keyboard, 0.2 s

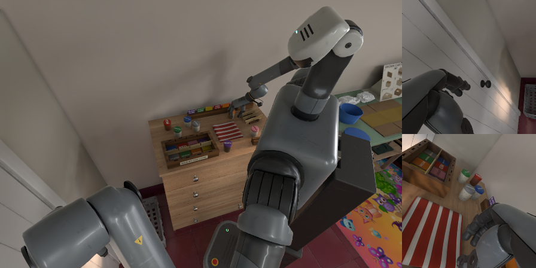R 237 831 974, -7 100 0, -100 -7 3, 25, tips 17 26 124, 25 67 125, 6 67 124, -13 40 67. L -245 463 139, 0 100 0, 89 0 -45, 96, tips 17 13 122, 29 -106 123, 6 -107 125, -18 -107 121. Base. Camera 920, 2 72 70, 100 -2 0

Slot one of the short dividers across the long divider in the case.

R> d20 f1 w16 e8 x1
